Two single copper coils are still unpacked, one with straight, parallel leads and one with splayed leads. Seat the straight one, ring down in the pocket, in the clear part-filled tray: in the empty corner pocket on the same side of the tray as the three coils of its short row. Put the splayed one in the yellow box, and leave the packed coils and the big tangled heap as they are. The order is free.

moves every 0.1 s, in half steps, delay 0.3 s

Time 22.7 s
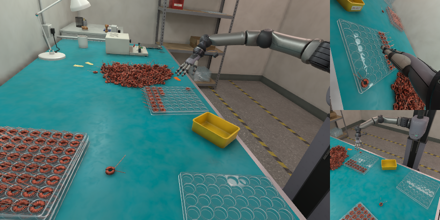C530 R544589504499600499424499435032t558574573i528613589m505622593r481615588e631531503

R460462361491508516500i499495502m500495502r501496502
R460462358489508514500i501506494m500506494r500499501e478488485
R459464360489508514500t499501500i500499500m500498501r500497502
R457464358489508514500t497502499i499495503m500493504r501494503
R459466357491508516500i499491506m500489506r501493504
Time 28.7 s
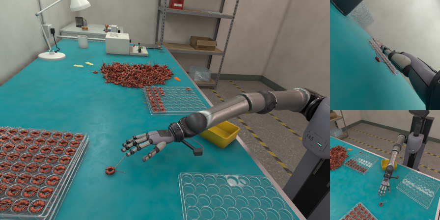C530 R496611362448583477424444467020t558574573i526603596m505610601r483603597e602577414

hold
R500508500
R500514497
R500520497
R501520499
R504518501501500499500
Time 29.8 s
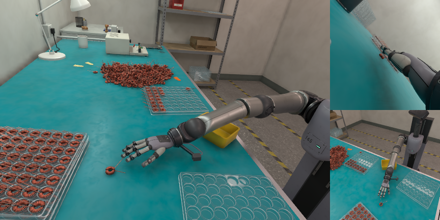C530 R497616362449583478424444467020t558574573i526603596m505610601r483603597e602581414

R504514504503500491500
R504514504503502491500
hold
R504504501503500497500
R503500500
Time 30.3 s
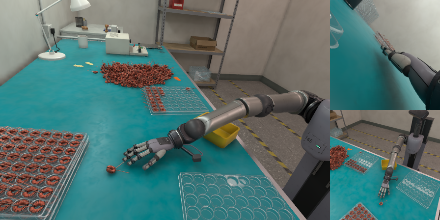C530 R498620363453586480421449466020t558574573i526603596m505610601r483603597e602581415

hold
hold
hold
R506498500m500499501
R509498503500500497500
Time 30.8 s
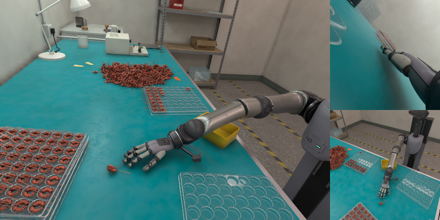C530 R498621363455587481420451465021t558574573i526603596m505611601r483603597e601583415

R513496504501500496500m500498501
R519496509504500493500
R524492512505500491500
R529492516505500489500m500498501
R535490519505500489500
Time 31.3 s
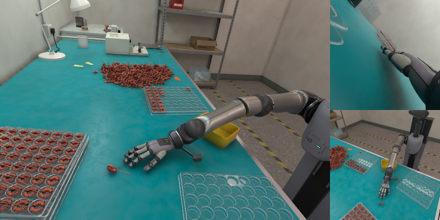C530 R499621364456588481419452465021t558574573i526603596m505611601r483603597e601580415

R537490519505498489500m500501500
R540490519505498489500
R539490517505498489500
R536490514505498489500
R533492512504500490500
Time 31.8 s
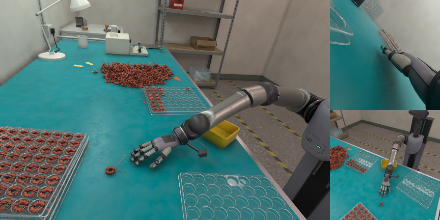C530 R504620366462591484416459463020t558574573i526603596m505610601r483603597e603568417

R523494508
R514496505501500496500
hold
hold
R501498499
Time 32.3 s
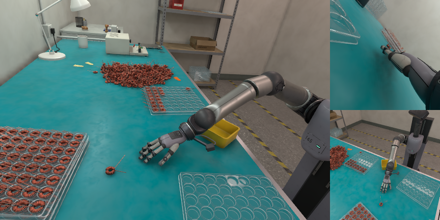C530 R511619369469594486414466462021t558574573i526603596m505611601r483603597e606559419

Rm500499500
hold
R501496499
R500488497500502503500
R496478496499504507500
R490470493495504514500
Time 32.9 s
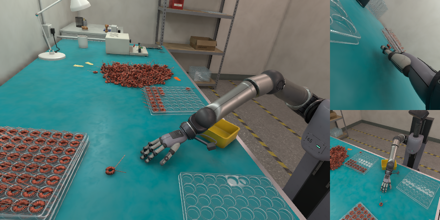C530 R512619370470594486414467461020t558574573i526603596m505610601r483603597e606558419

R480466489492502520500
R468468484488500524500
R457472479488500527500
R450482472488498524500
R448494468491498522500
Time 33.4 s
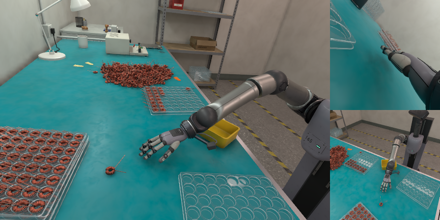C530 R510615369464592485415461464020t558574573i526603596m505609601r483603597e607558416

R452504469492498517500
R460512476495500514500
R471510487
hold
hold
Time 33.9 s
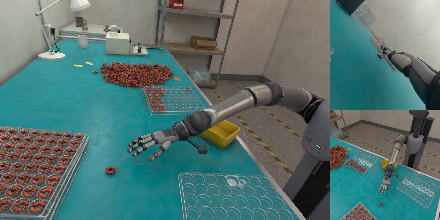C530 R500612363451584479423446466020t558574573i526603596m505610601r483603597e604570413

hold
hold
hold
hold
hold
